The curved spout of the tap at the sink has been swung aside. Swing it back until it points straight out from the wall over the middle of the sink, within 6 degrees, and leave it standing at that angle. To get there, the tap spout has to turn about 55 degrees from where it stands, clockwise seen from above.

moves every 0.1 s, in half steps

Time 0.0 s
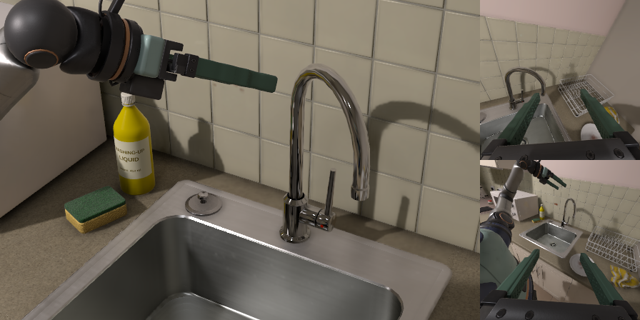C533 R498615313506540592600499494080e521649226 L500601446584542535549470418080e405628445

hold
L506508506495498504500
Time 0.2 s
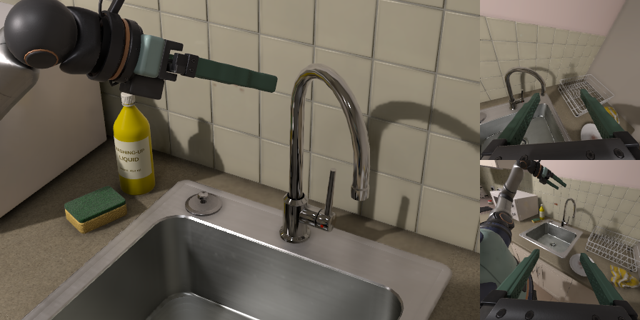C533 R498615313506540592600499494080e521649226 L500601446584542535550470419080e405628445

L516518512488492512500
L527530521482488517500
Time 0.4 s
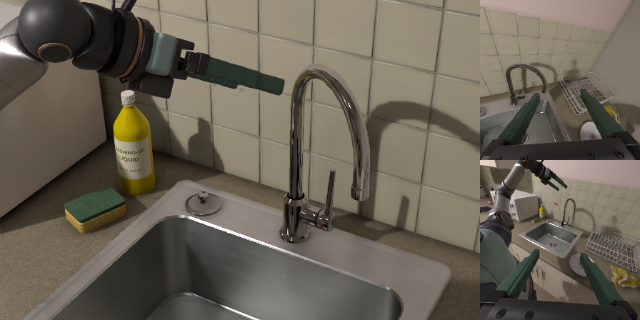C533 R498615313506540591600499494080e521649226 L503603448580548536554468422080e403623443

L537536527479484520500
L544542531477484519500
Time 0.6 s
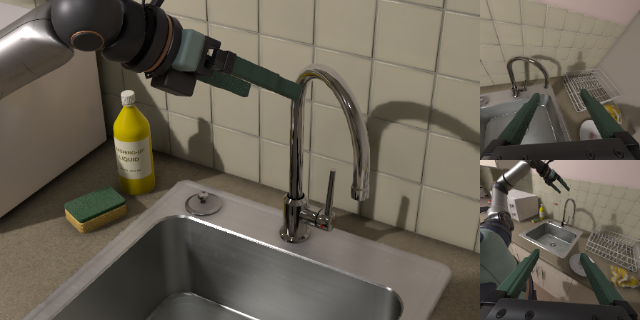C533 R498615313506540592600499494080e521649226 L507608451573558536562466429080e403613440

L547542531477482519500
L545542530479480520500
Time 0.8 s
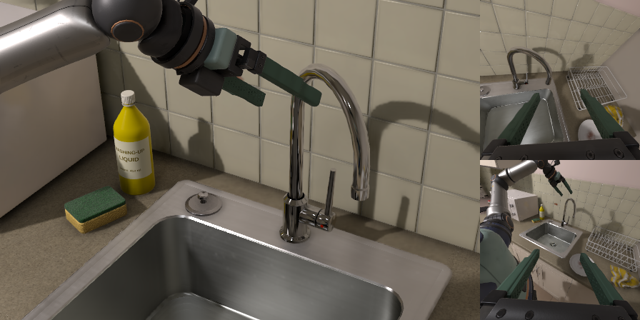C533 R498615313506540591600499494080e521649226 L512612454566566536569465436080e407605438

L545542530479480520500
L544542531480480518500
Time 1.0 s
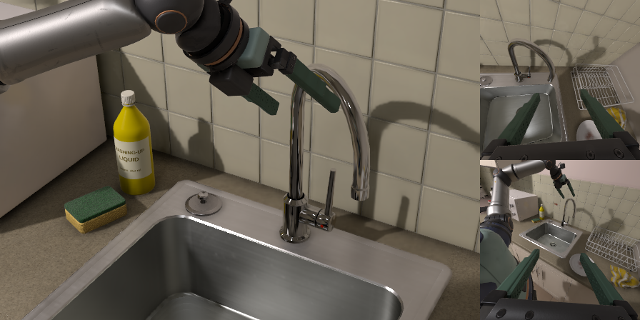C533 R498615313506540592600499494080e521649226 L518617457558574535576466444080e414598436

L542540530481478519482
L542542530481476519500
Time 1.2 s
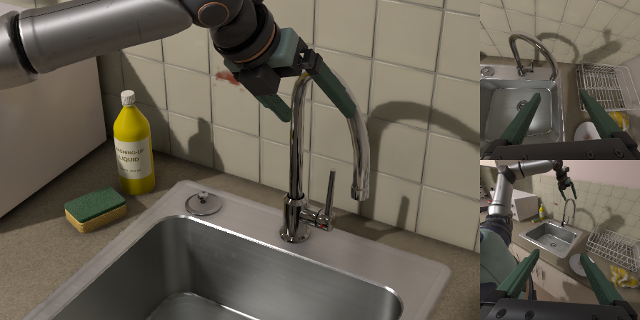C533 R498615313506540591600499494080e521649226 L523621460549580534583468454073e422594434

L542542530482476517500
L541540532483476516500
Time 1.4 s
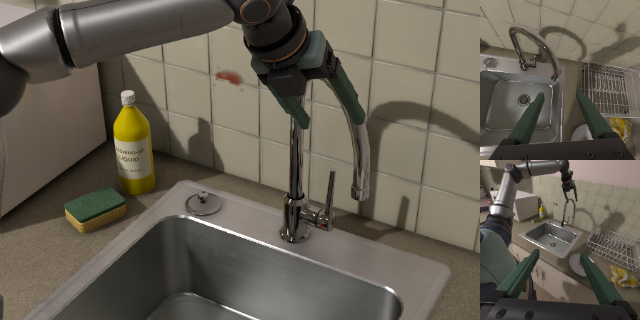C533 R498615313506540592600499494080e521649226 L527625464541585532589471464062e432591432

L539542535483474516500e597510491
L536540533486472515500e594526496
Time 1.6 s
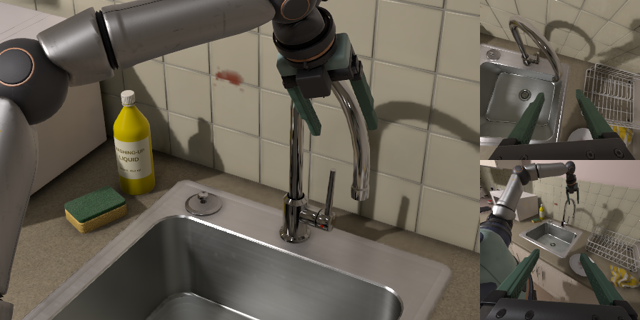C533 R498615313506540592600499494080e521649226 L532630467532590530593475474062e443592431

L530540532487472513500e589534496
L522534530489472510500
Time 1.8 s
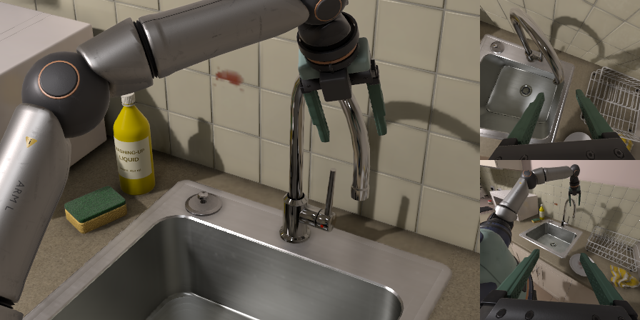C533 R498615313506540591600499494080e521649226 L535634470525593528597479486062e453596430

L514528523491476506500
L508516514495484501500
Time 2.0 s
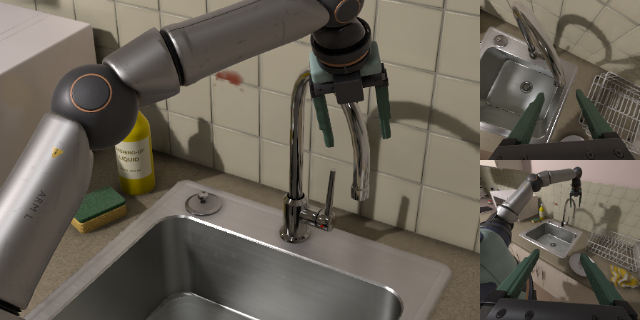C533 R498615313506540591600499494080e521649226 L537637472520594527598481494062e460598428

hold
hold
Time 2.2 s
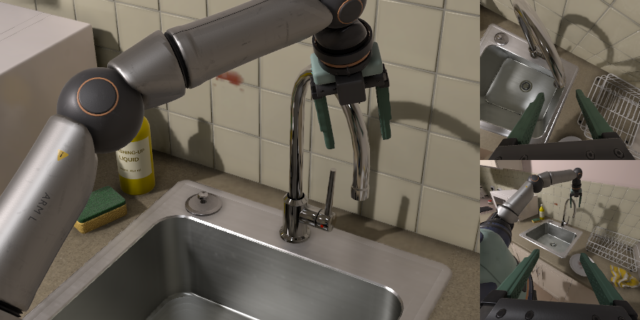C533 R498615313506540591600499494080e521649226 L537637473520594527598480496062e462599428

hold
L501502503
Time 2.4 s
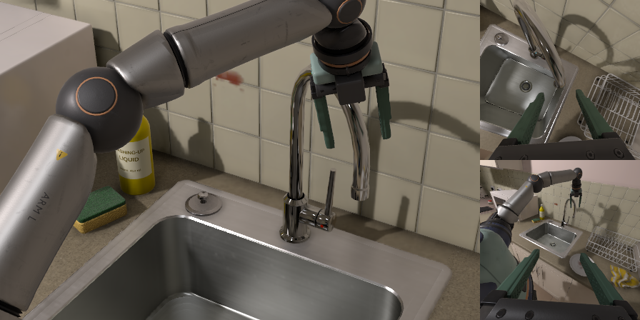C533 R498615313506540592600499494080e521649226 L537637473520594527598480496062e462599428

L504518516
L506534532
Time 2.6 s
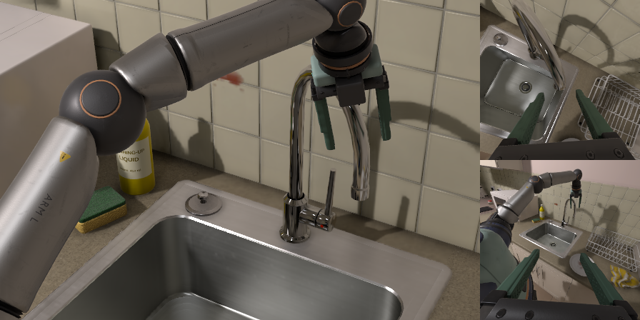C533 R498615313506540592600499494080e521649226 L538640475521594527598480496062e462600428

L508546540
L510546541502500501460
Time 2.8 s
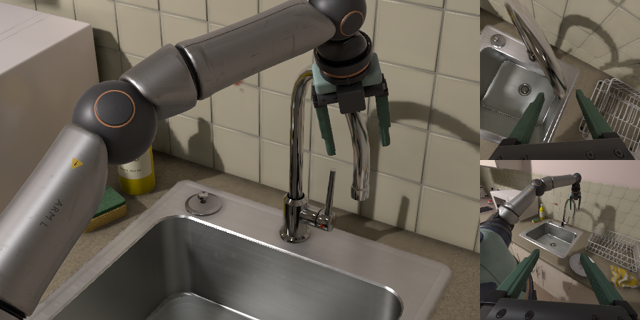C533 R498615313506540592600499494080e521649226 L539645480520594527598480496062e465604429

L508536533502500501460
L505524522500500500460
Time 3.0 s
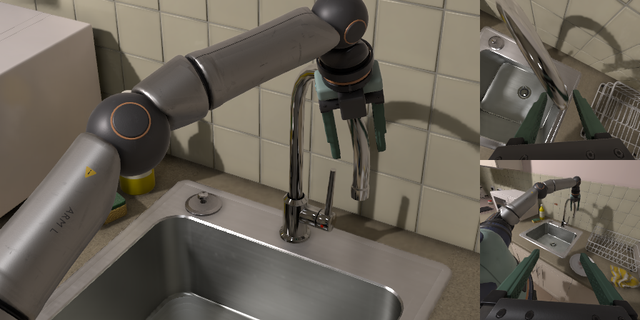C533 R498615313506540592600499494080e521649226 L540648483520594527598480496046e468607429

L503512511500500500460
L501504503500500500460
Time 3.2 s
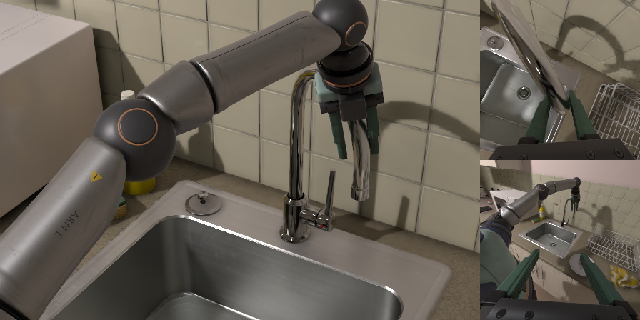C533 R498615313506540592600499494080e521649226 L540649484520594527598480496028e469609429

L500500500500500500467
hold
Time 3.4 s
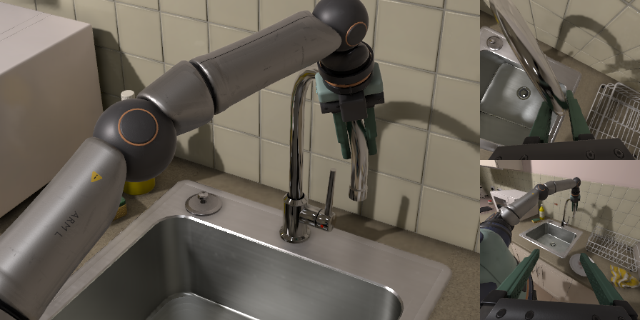C533 R498615313506540592600499494080e521649226 L540649483520594527598480496024e470609429

hold
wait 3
Le496508507
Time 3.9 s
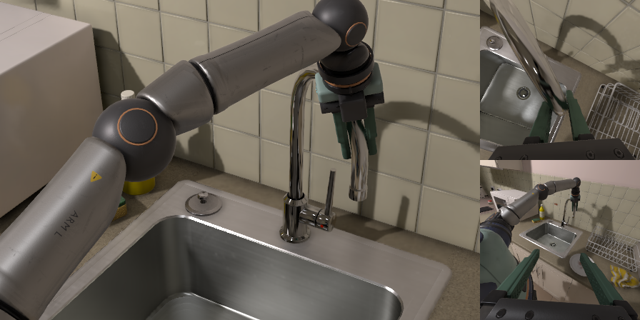C533 R498615313506540592600499494080e521649226 L540649483520594527598480496024e469609429

hold
Le499514506
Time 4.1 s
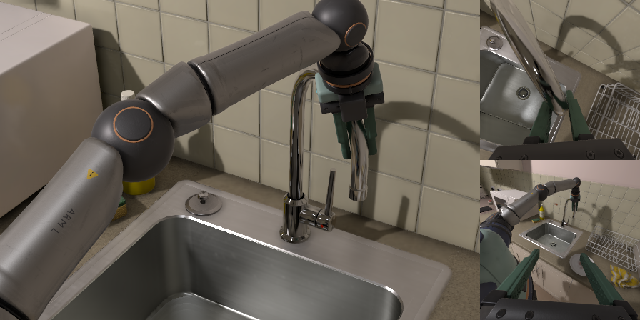C533 R498615313506540592600499494080e521649226 L540649483521594527598480496024e469610430

L493500500500502500500
L486500496500508500500
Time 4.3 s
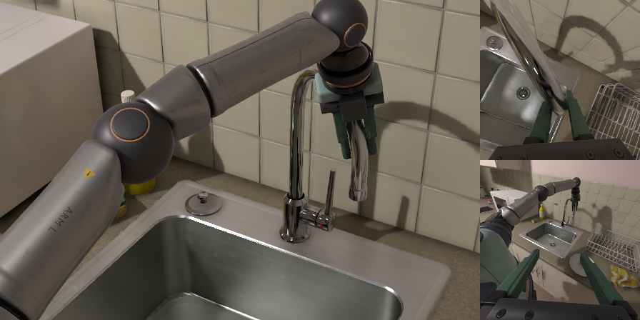C533 R498615313506540592600499494080e521649226 L540649483521594527598480496024e468611432

L476502493499516502500
L467502489499522502500
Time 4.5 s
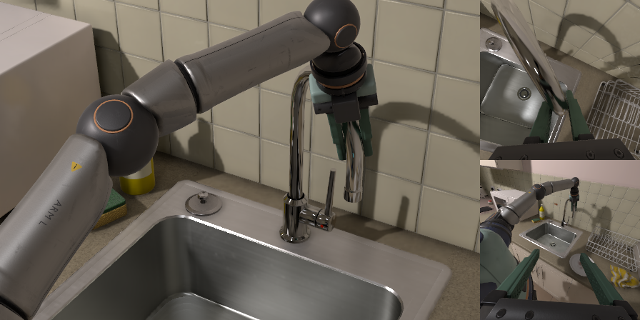C533 R498615313506540592600499494080e521649226 L538649482522594526597479491024e463610434

L456502487499528502500
L449502488499534502500
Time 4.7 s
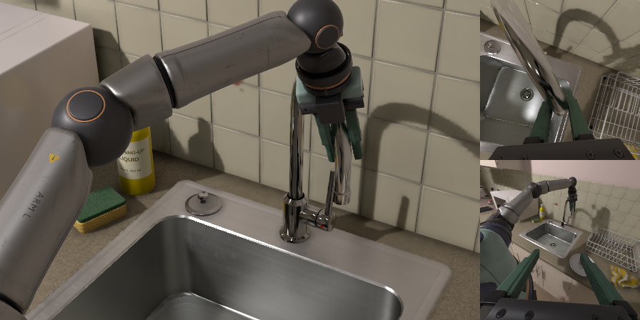C533 R498615313506540592600499494080e521649226 L534649481525594524596479481024e455609438

L445502490499536502500
L444502492501536503500
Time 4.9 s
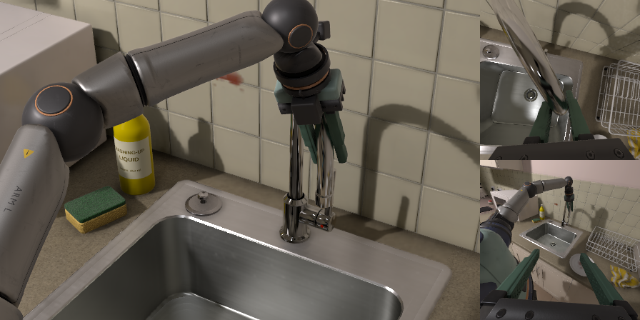C533 R498615313506540592600499494080e521649226 L528649480528594520592479468024e447610441

L444502496501534503500
L444502499499534502500
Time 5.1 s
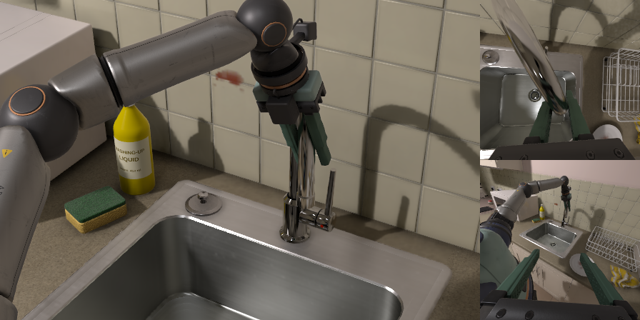C533 R498615313506540592600499494080e521649226 L522649479530594517588479456024e439612444

L442502503499536502500
L445504506501536503500
